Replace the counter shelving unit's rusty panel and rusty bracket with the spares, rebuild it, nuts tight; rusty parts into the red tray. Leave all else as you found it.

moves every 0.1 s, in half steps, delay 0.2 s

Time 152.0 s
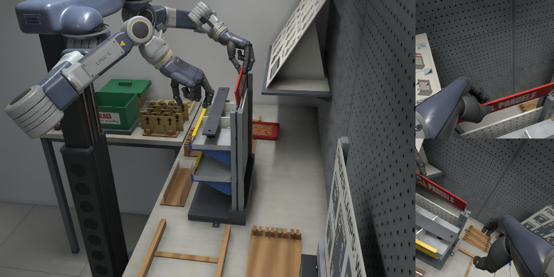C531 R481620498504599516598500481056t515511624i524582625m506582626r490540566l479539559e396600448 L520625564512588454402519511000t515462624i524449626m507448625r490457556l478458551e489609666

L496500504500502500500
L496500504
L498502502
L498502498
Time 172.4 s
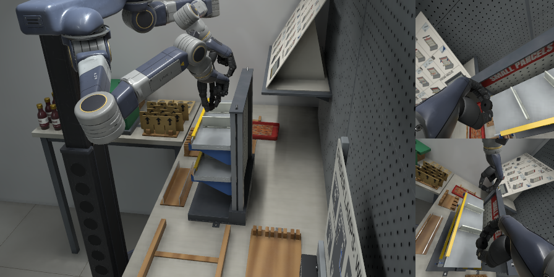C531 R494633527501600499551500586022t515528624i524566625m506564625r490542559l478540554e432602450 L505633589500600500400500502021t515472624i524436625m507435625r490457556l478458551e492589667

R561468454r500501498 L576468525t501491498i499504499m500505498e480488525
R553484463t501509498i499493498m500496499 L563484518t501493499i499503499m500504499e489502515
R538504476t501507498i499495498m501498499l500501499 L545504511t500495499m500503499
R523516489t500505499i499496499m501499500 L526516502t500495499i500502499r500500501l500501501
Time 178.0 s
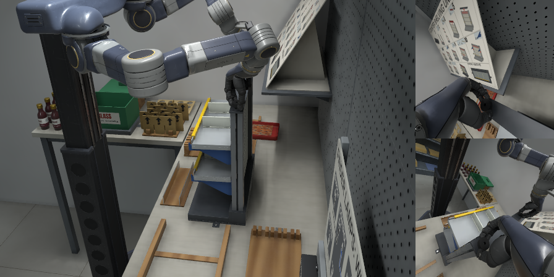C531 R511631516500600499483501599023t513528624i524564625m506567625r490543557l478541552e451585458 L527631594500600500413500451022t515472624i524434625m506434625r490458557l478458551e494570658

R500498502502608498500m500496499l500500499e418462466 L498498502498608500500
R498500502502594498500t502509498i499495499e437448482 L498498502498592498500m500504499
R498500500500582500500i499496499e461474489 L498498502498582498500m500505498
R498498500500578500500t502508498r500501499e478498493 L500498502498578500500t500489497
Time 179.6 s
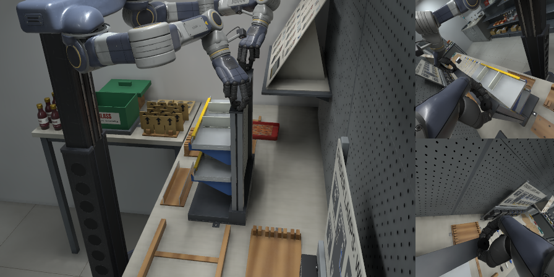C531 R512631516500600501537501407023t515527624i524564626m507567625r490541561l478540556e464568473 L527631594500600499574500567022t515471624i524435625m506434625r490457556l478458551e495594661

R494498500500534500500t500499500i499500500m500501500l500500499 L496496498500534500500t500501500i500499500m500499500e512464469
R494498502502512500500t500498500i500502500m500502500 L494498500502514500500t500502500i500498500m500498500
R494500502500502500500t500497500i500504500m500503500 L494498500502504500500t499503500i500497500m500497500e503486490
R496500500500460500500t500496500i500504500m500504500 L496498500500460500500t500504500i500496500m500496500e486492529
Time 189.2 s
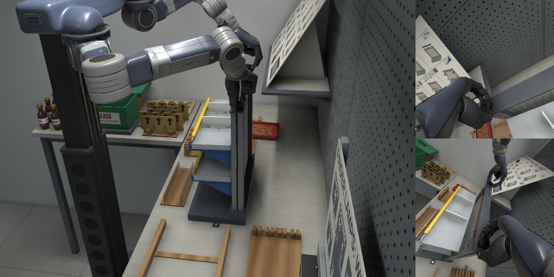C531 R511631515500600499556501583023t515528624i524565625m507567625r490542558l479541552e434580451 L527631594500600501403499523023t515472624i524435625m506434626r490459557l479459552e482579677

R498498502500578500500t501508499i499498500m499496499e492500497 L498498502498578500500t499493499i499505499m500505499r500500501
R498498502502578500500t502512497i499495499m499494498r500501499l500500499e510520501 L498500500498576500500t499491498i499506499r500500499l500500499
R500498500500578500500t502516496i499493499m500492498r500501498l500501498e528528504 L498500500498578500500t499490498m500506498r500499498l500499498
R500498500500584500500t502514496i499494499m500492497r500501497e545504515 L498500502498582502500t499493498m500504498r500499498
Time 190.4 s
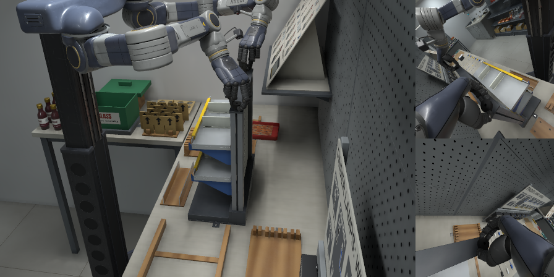C531 R512631516500600501543501410023t515528624i524565625m506567625r490542559l479541553e463569472 L527631594500600499570501571023t515473624i524436625m506435625r490458559l479459554e494595662

R496496500500544502500t500500501i500499500m500499500r500500498l500500498 L498498498502544498500t500501500i500500501m500499500r500501500e519454457
R494498498502518502500t500498500i500501500m500501500l500500498 L496498500502516498500t499502500i500499500m500498500
R494500500502510500500t500497500i500503500m500503500l500501499 L496498500502508498500t499504500i500497500m500497500e505482486
R496500500500476500500t500496500i500504500m500504500r500501500 L496500500500476498500t499504500i500496500m500496500
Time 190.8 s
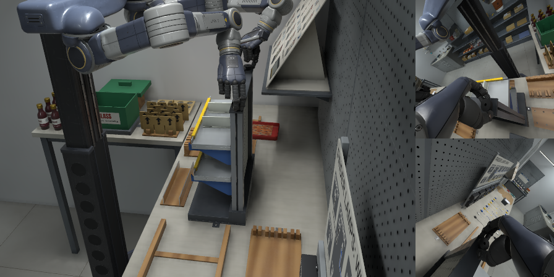C531 R512631515500600500502500400025t515526625i524566625m506568626r490542558l478541552e468565481 L527631594500600500593501536025t515474624i524435626m506433626r490458559l479459554e499586653

R496502500500424500500t500495500i500505500m500505500r500500502l500500502 L498500500500426498500t500505500i500493500m500494500r500500502l500500502e470504562
R496500502500392500500i500504500m500503500e449520428 L498500504500392500500t500503500m500496500r500500503l500502503
R494498502500384500500l501498503e438556410 L496498504500382500500r500500503
R494498500502386500500r500500502l500499503e424568409 L494498500498384500500l501501503
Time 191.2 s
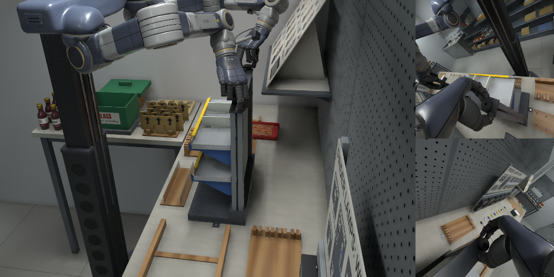C531 R512632516499600500547500412036t515522625i524572625m506573626r490542559l478541554e462565472 L527631594500600500567500574036t514479624i524428626m506427626r490459561l478460555e493585664

R496498498502388498500 L496498498498386500500r500500502
R498498496500394498500r500500502l500500502 L498498498498394500500r500500502
R500498496500408498500r500500502e421536453 L498498498498408500500r500500502l500500502e451470537
R500500500502418500500l500500502 L498500500500416500500e468488524
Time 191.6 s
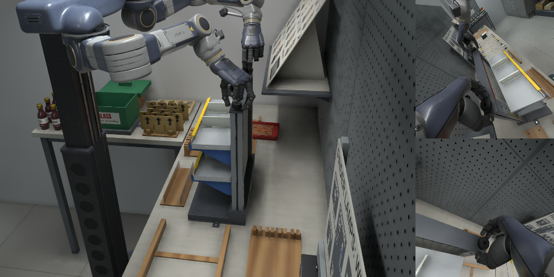C531 R511631516499600499597501477037t515521625i524573625m506573626r490542562l478540557e443577455 L527631594500600500489500599038t514480624i524427626m506427626r490459564l479461558e479579680

R500500502502420500500r500500502 L498500502500420498500r500501501e483502513
R500500500502422498500 L500498502500422498500r500501501e496508506
R498500500502422498500r500500502l501500501 L498498500498422500500e511506493
R498500498500420500500r500499501e508560501 L498498498500418500500e531524480
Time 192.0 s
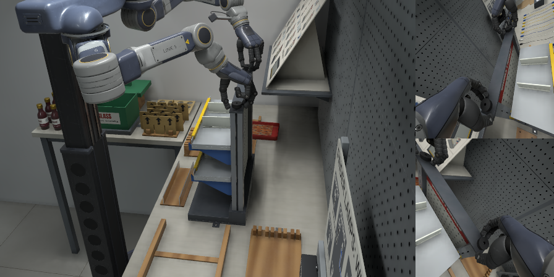C531 R512631516500600500593501537037t515521625i524573625m506573626r490541564l478540559e432585450 L527631594500600501434499575038t514480624i524427626m506427626r490459565l479461560e474578684

R498498498500414500500r500499501l501499501e533590516 L498498498500414500500e546526465
R498500500500408500500r500499501e554592530 L500498500500408500500
R498502500500400500500 L500500500502400500500
R498502500500392500500t500504500i500496500m500496500 L498500500502392500500t501497500i500504500m500504500
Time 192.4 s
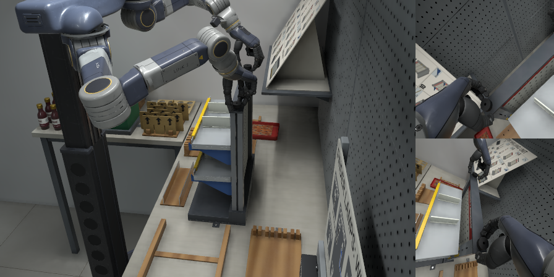C531 R512631515500600500552500586037t515521625i524573625m506573626r490540565l479539560e438602452 L527631594499600499402500520038t514480624i524427626m506427626r490460566l479461560e482580677

R498500502500388500500t500506500i500495500m500494500 L498498500502386500500t501495500i500505500m500506500e569470392
R496500502498384500500t500506500i500495500m500494500e592470558 L496500502502384500500i500506500m500506500e552442385
R496498502498382500500t500505499m500497499e588438562 L496498502502382500500t500496500i500504500e534430384
R496498502498388500500t501515496i499492498m500493497r500500498l500500498e576410561 L496496504502388502500t500499500i500501500e519440399
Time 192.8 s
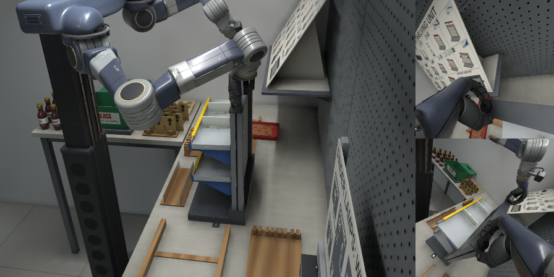C531 R512632515500600501470499596027t515526625i524568625m506568626r490540566l479539560e456601462 L527631594500600499420499440028t515476624i524432626m506433626r490460566l479461560e496572655

R498496502498428500500t501517495i499491498m499492497r500500497e547430543 L494496502502428502500t500493498i499503499m500504498l500500499e508466436
R498496502498474500500t500516495l501500497 L494496502502472500500t501482495i499509497m500510496r500500497l500500498
Rm500493498r500500497 Lt502476492i498513496m500513494l501500497
Rt499513496m500494498r500500497l501501497 Lt502481495i499509498m500512496r500500497
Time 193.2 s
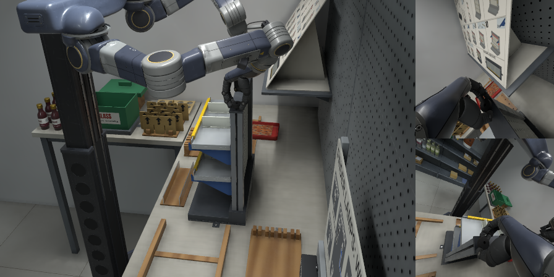C531 R512631515499600500425499566022t517529624i524566625m506566625r491540563l479539558e466589471 L527631594501600500463500407022t515472623i523436625m506434625r490460565l479461559e498564642

Rt499511497i499493498m500495498 Lt501487497i499506499m499509497r500500497l501499497
Rt499509498i499495499m500496499r499500497l500500498 Lt501487496r500500497
R494496502t499508498l500500498 Lt501489497i499505498m499507497r500500497l500500498
Rt499507498i499496499m500497499r500501497l500500498 L496498502t500492498i499504499m500506498r500500497l500500498
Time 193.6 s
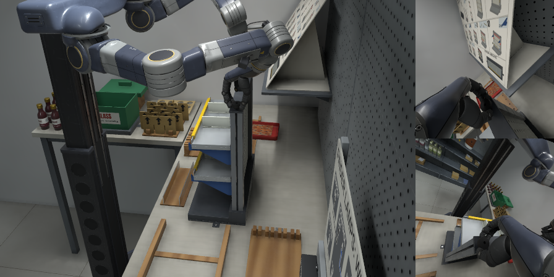C531 R512631515500600500425500566022t516529624i524566625m506566625r490540560l479540555e466588471 L527631594501600500463500407021t516471624i524436625m506435625r490460561l479460555e498564641

R494496502t499506499i499497499m500498499r500501498l500501498 Lt500495499i500502500m500504499l500499498
Rt499504499i500498499m501499499r500501499 Lt500498500i500501500m500503499r500499498
Rr499502500l500501500 Lt499499500r499498499
Rr500501501 Li500500499m500503499r499499501l500500501
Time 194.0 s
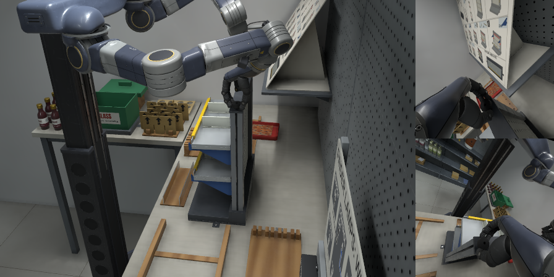C531 R512631515500600500425500567024t515527624i524566625m506566625r490541557l479540552e465588470 L527631594500600500463500407022t516472624i524436625m506434626r490459558l479460553e498564641

R496496502500522500500t500508498i499497499m500498499e489484489 L496498502500522500500t499499499m500502499r500500502l500500502
R496496502500566500500t500510497i499496499m500496499r500501499e457480457 L496500502500568502500i500499500r500501503l500500502e491516549
R494496502500602498500t501511497i499496499l500501499 L494500502498602500500t499497499i500501500l501500502e484542583
R494496502500614498500t502512497i499495499m499495498 L494498502498612500500t500493499i499503500m500504499r500500501e473554602
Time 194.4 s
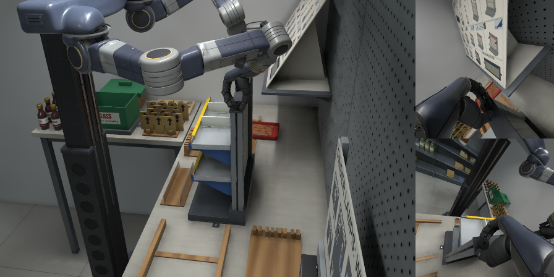C531 R512631515499600500442500582023t514528624i524566625m507566625r490542558l478541553e461586466 L527631594499600500442500418024t516474624i524435625m506435625r490459560l478460554e497564646

R496496502500616500500m499494498r500500499e410506442 L496498502498614500500t500489498i499506499m500506498r500499499l500500499e461570608
R498496502500616500500t503512497i499494499l500500499 L496500502498616498500t500484496i499508498m500509497r500499498l500500498
R498496502500608498500e420462467 L496498504498608498500t499487496i499507498m500508497r500499497
R498496502500594496500 L498498504500594498500t499490498i499504499m500506498l500499498
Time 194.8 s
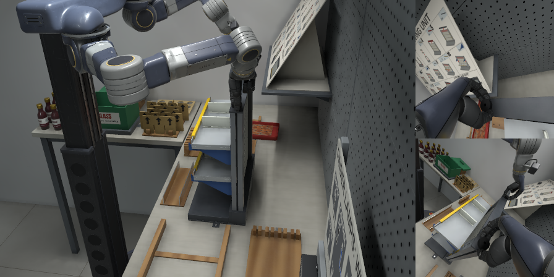C531 R511631515499600499525501597022t514529624i523566625m506566625r490543557l478542551e441585453 L527631594499600500400499491021t516472624i524436625m506435625r490458560l478460554e488577670

R498496502500584498500t503510498i500495499m500495499e461474489 L498498502498584498500t498494498i499503499m500505498r500499497l500499498
R498496502500580498500t503508498i500496499m500496499e480496495 L498498502498580500500t498496499i500502499m500504499
R498496500500578498500t503507499m500497499e492498497 L500498502498578500500t498498499i500502499m500503499r500500499
R498496500500576498500t503505499i499497499m500498499e512510503 L500498502498576500500r500500501l501500501
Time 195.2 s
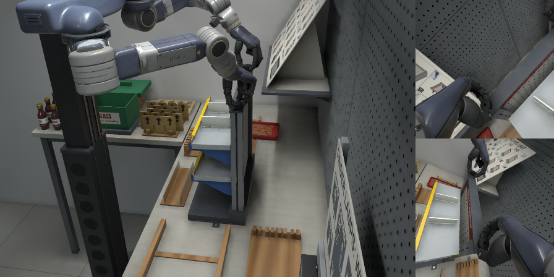C531 R511631516499600500579501561023t514528624i524566625m506566625r490543556l478542551e431578450 L526631594500600501416499554022t516472624i524435625m507435625r490457557l478459552e477585682

R498496502500580498500t502504499i499498499r500500501l501499501e534528508 L498498502498578500500t498495499
R498496502500588500500t502502499m500499499r500499502l501499502e553516518 L500498500498586500500t498492498i499503499m500505498e522574477
R500496500498594500500t502503499m500497499r500499503l501499503 L500498500500592500500t498489497i499504499m499506498r500500499l500500499
R500496500498600500500t502506499i499495499m500495499 L498498500500600502500
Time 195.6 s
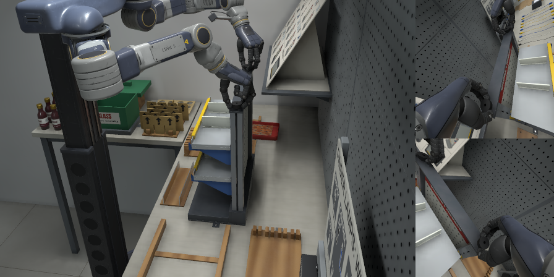C531 R511631516499600501600501504024t515528624i524567625m506568625r490542557l478541552e436581451 L527631594500600500462500593023t516473624i524436625m507435625r490457558l479459553e477597682

R500496500498606498500t502512497i499493498m500493498e600466567 L498498500500606502500t498489497i500505499m500506498
R498496500498612500500t502517495i499490497m500491497r500501499l500501499 L498498498498612502500e565490426
R498498500498614500500t502515496i499491498m500493498r500501498l500501498e590452590 L498498498500614500500r499499499
R498498500498616500500t502513496i499492498r500501497e572436595 L496498498500616500500e564454410
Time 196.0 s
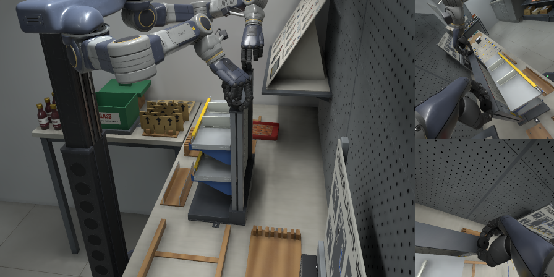C531 R511631516499600501573501432022t515529624i524566625m506566625r490542559l479541554e456575463 L527631594500600500539500592021t516472624i524436625m506435625r490458557l478459551e489600670

R496496500498612500500t502510498i499494499m500495499e556454586 L494498498502610502500t499493498i499503499m500505498e554422411
R496496500498574502500t501504499i500498499m500498499r500500501e534478556 L496496498502574500500t500497500i500501500m500502500r501500500e532430438
R496496500498532502500t500499500i500501500m500501500l500500501 L498496498500534500500t500501500i500499500m500499500e514462467
R496496500500514500500t500498500i500502500m500502500e505494512 L496496498500514500500t500502500i500498500m500498500r500501500
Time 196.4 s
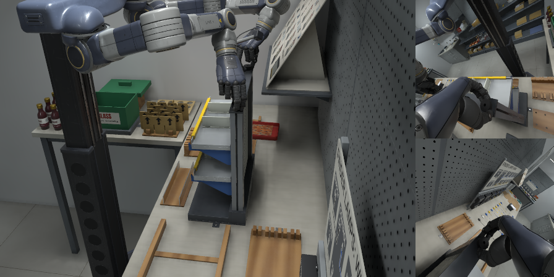C531 R512631516500600500507500400023t516528624i524566625m506566625r490543557l478541552e468565480 L527631594500600499591500541022t516473624i524436625m507435626r490457556l478459551e499588654

R496496500500504498500t500498500i500503500m500503500 L496498500502504500500t499503500i500497500m500497500e501486492
R498498500500460500500t500497500i500504500m500504500 L496500500502460500500t499504500i500496500m500496500e488488525
R498502500500410500500t500495500i500504500m500505500r500498503l500500502e464516443 L496500500502412500500t499505500i500494500m500494500r500502503l500501503
R496500500500388500500l501497503e447544416 L496498502500388500500t500503500r500501506e448518593
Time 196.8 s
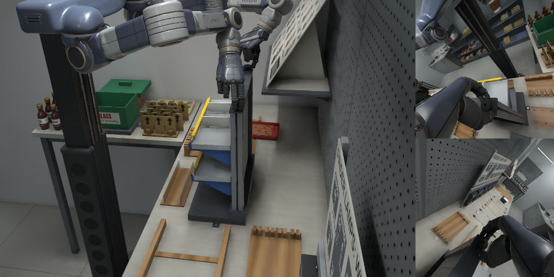C531 R512631516500600500513500401029t515526624i524570625m506569625r490542558l478541553e466563480 L527631594500600500589500546029t516476624i524432625m507431626r490458556l478459551e498584655

R494498500500384500500r500499502l501498503e432556407 L496498502498382500500r500501506l501503504
R494498500500386498500r500500502l500500503e420570410 L496498500498384500500r500500503l501501505
R496498500502390498500t500499500r500500502l500500503 L496498498500386500500r500500502
R500498498502400498500l500500502 L498498498498396500500r500500502e441454548
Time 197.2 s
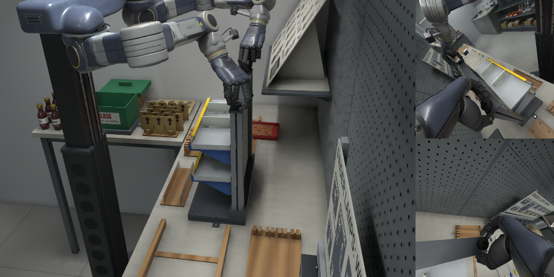C531 R511631516499600500584501445036t515522624i524572625m506573625r490541562l479539556e452574461 L527631594500600501524499597036t515479624i524428625m507427626r490459562l479461556e485585675

R500498496500410498500r500500502 L498498498498410500500r500500502l500500502e454460533
R498500498500418500500r500500502l500500501 L498500500498418500500r500500502e468482522
R500500500502422500500 L498500500498422498500e485496509
R500498502502424500500r500500502 L498498500500424498500e500510504
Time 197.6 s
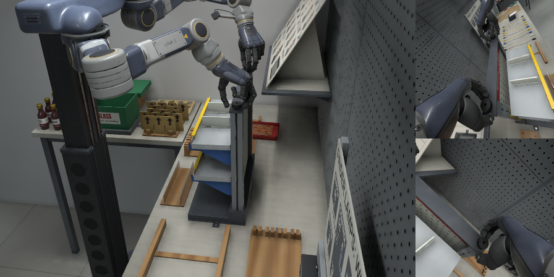C531 R511631515499600499599501513037t515521624i524572625m506573625r490541564l478539559e436583451 L527631594499600500454500589037t515479624i524428625m507427626r490459565l479461560e474577683

R500500500502424500500 L498498500500424500500e519526491
R498500500502420498500 L498498500500420500500e535544480
R498500500500414498500e533576516 L498498500500414500500e551530459
R498500500500408500500 L500500500500406500500
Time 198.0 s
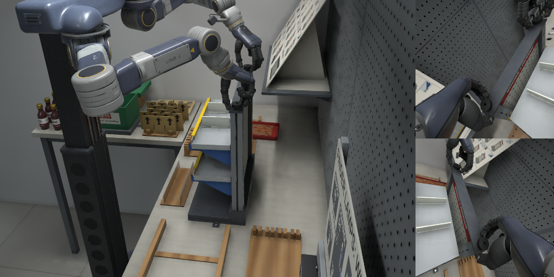C531 R511631516499600500575500566037t515521624i524572625m506573625r490541566l478539559e433592449 L526631594500600500413500549037t515479624i524428625m507427626r490459565l479461560e477583682

R498502500500400502500 L500500500502398500500e572468419
R498500500500392500500t500505500i499495500m500495500 L498498500502390500500t500496500i500504500m500506499
R498500500500386498500 L496500500502386500500e563446390
R498500502498382500500i500495500m500495500e594476562 L496500502502384502500i500504501m500505500e544418383
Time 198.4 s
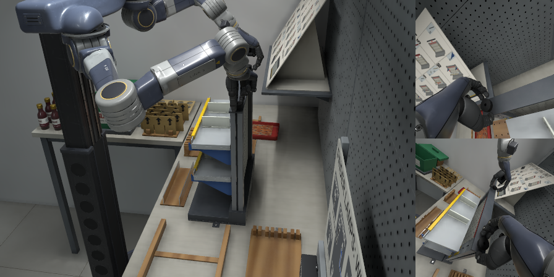C531 R511631516499600500510500599034t515522624i524571625m506572625r490541566l478539559e447601456 L527631594500600499403500475035t515478624i524429625m507428625r490459565l479461560e491580666

R496498502498382500500t500501500i500499500m500499500e588438566 L496496504502382502500t500497500i500504500m500503500e528422386
R496496502498394500500t501510498i500495499m500494498r500500499l501500499e570412561 L496496502502394500500e520456405
R496494502498438500500t502523493i499489497m499488496r500500497l501500497 L494496502502436500500t500501500m500501500
R496496504500480500500t503532488i498485495m499485494e515478517 Lt501487497i498507498m499507498r500500499l500500498
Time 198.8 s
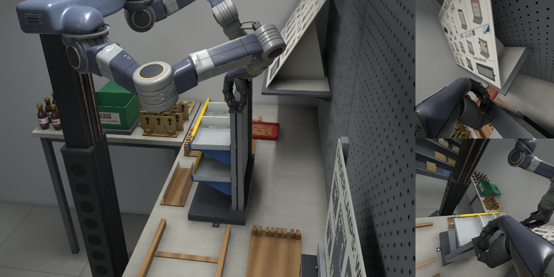C531 R512631515500600501431499573025t516527624i524566625m506567625r490541566l479539559e464590469 L527631594501600499455500411026t515474624i524434625m507433625r490459565l479461560e498565644

Rt500522493i498490497m500490496r500500497l501500497 Lt502474492i498513496m499513495r500500497l501500497
Rt499517495i499493498m500491497r500500497 Lt502479493i498510497m499511495
R496496502498512498500t498510497i500496499m500495498l500500498 L494498502500512502500t501481494i499511497m500511496r500500497l501499497
R496498502498552498500t498507498i500498500m500496499r499500497l500500498 L496498504500552502500t500483495i498510497r500500497
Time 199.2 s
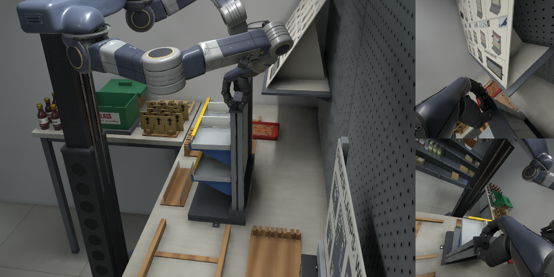C531 R512631515499600501425499566021t516529624i523564625m506565625r491540562l479539555e465587470 L527631594501600500463500407020t516471624i524436625m506434625r490459563l479461557e499565642

R496498502498594500500t499505499i499499500m500497499l500500498e438510442 L496500504500594500500t499484495m500510496l500500498e481518573
R496498502500612500500t501504499r500501497l500501498 L494500502500612500500t499490497i499506499m499506498r500500497l500500498e475546599
R498498502500616500500l500501499 L494500502500616500500t498492498i500504499m499505499l500500498e460552612
R500498502500616498500i500499500r500502499 L496500504498616500500t498495499i500504499m500504499r500499497l500499498
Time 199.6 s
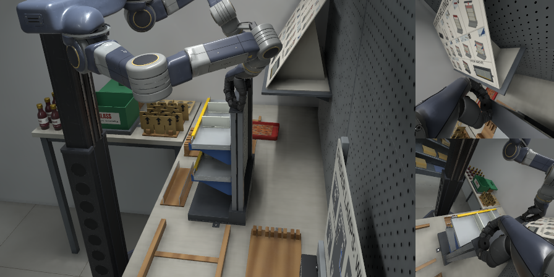C531 R511631515500600499475501597023t514528624i523564625m506566625r490540559l479540553e453588459 L527631594499600500418499443021t517471624i523436625m506435625r490460560l479460554e495569656

R500498500500612498500e414468460 L498500504498612500500t498497499i500503499m500503499l500499498
R498496500500598498500t501507499i500498500m500495499 L498500504500600498500t498498499i500502499r499498499l500499499
R498498500500586498500t501508498i500497499r500501499l500501499 L498498504498588498500t498499500i499501500m500502500r500499501l500500501
R498500500500580498500m500494498e470474494 L498500502498582500500t498497499i499502500m500503499r500500502
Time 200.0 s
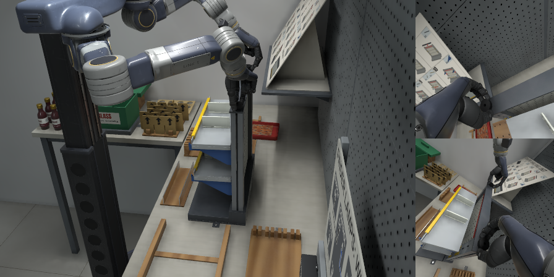C531 R511631516499600499554501584023t515528624i524565625m506566626r490542558l479541553e435581451 L527631594499600500402499522022t516473624i524436625m506434625r490458557l478459552e482578677

R498498500500578500500t501505499m500495498e488502495 L500500502498578498500t498493498i499505499m500505498r500500501
R500498500502576500500i499499500m500496499l500500501e504502500 L500500502498576498500r500500499l500499499
R498498500500578500500r500499501e526518506 L500498502500578500500t498492499r500499498
R498498500500584500500t501505499r500499502l501499502e545520513 L500498502500584500500t499491498l500499498
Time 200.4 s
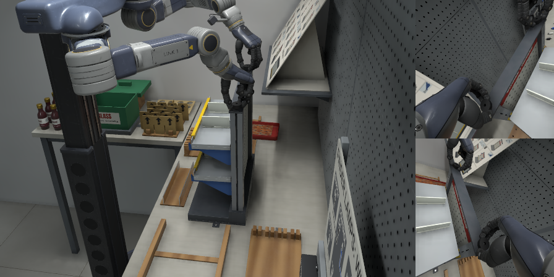C531 R511631516499600500592501540023t515528624i524564625m507566626r490543557l478541552e431578450 L527631594500600500431500573022t516473624i524437625m506435625r490458558l478459553e475587684

R500498500500588498500t501503500 L500498502498588500500m500505499r499499498e528542476
R498500500498594500500t501502500r500499502l501499502 L500498502498594500500t498493498m500504499
R498500500500604500500t501502500i500499500m499496499r500499502 L500500500498604500500t498495499i500503500m500503499e556524446
R498498500500610500500t500501500m499497499r500499503l500499502 L500500500500610500500t498497499i500502500m500502499r500501501l501501501
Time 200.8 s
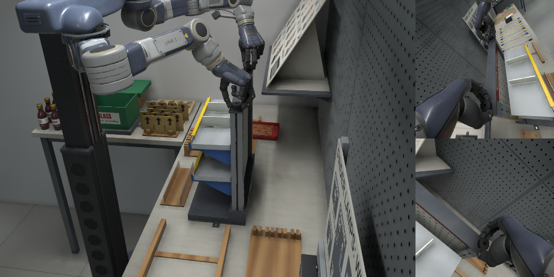C531 R511631516500600500597500475023t516528624i523565625m507567626r490542559l479540554e443577455 L527631594500600500490500600022t516472624i524437625m506435625r490457556l478458551e480596679

R496500500500612502500l500500502e595468584 L498498498500614500500t498498500i500501500r500501503l501501502e570494414
R496500500500614502500r499500502l500500502e578442593 L498500498500616500500t498499500r500501504l501501503
R494500502500616502500i500500499e562446590 L496500498500616500500m500501500r500501504l501501503e559452404
R494498502500592500500t500501500i500500499m500499500r500500501e544472569 L496498498500592500500t499499500i500501500r500500501l500500501e541436423
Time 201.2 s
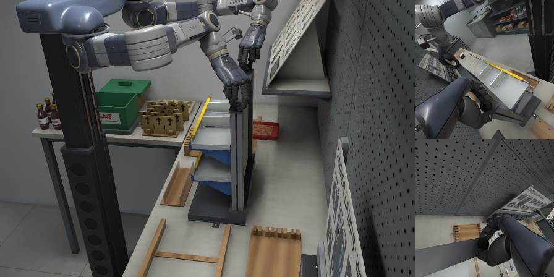C531 R512631515500600500545500411023t516528625i524565626m506567626r490541562l479540556e462569472 L527631594500600500568500573023t515474624i524436626m506435625r490458559l478459553e494595663

R494498502500548500500t499500500i500500501m500500501r501500499l500500499 L496496500500550500500t500499500i500500501m500499500r500500498l500500498e519456457
R492498499500518500500t500498500i500501501m500501500 L494496500500520500500t500501500i500499500m500498500r500500498l500500498e510474477
R494498500500510500500t500497500i500502500m500503499 L494498500500510500500t500503500i500497500m500497500r500500498l500499498
R496500502500480500500t500496500i500504499m500504499 L498500500500480500500t499504500i500496500m500496500e495496510
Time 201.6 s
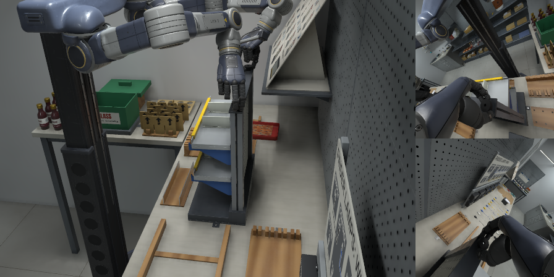C531 R512631516500600500502500400025t515527625i524566626m506568627r491541562l479540556e468565480 L527631594500600500593500536025t516474625i524435626m506433625r490459559l478460553e499585653

R498500500500430500500t500494500i499506500m500506500r500500501l500500501e472496462 L498500500500430500500t499506500i500492500m500495500r500500501l500500501e472498552
R498500500500394500500t500496500i500505500m500503500r499500502l500500502e451520431 L498500502500396500500t499503500l501501504
R496498502500384500500e436544414 L494498502500384500500r500501506l500501503
R494498500502384500500r500500502l500500502e424566409 L494498500500384500500m500499500l500500503e432502586
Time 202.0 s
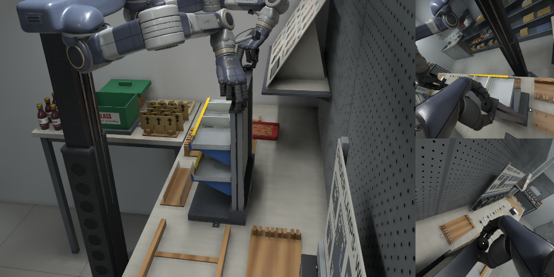C531 R512631516499600500545500411037t515521625i523572626m506573626r491541563l478540557e462566473 L527632594500600500569500572036t515480625i524429626m506428625r490459559l478459554e493584664

R496498498502388500500r500500502 L496498498500386500500r500501504l500500502
R500500496500394498500 L500498496498392500500r500500502e436460556
R500500496500406498500 L500500498498406498500r500500502l500500502e449458537
R498498498502416498500i500499500l501499501 L498500500498416498500e464484526
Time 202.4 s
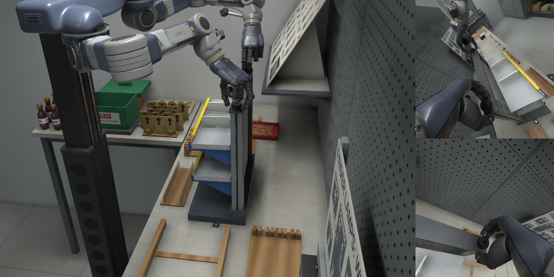C531 R511631516499600499597501475038t515521625i524573626m506573626r490541565l478540559e444577455 L527631594499600501491499600038t515480625i524427626m506427625r490460564l478460557e479580680

R500498500502420498500 L496500502498420500500l501500501e479502517
R500500500502422500500 L498500502500422500500i499500500e496508506
R500500500502424500500 L500498500500422500500i499500499l501501501e510508495
R500500500502420500500 L500500500500418500500e529524480
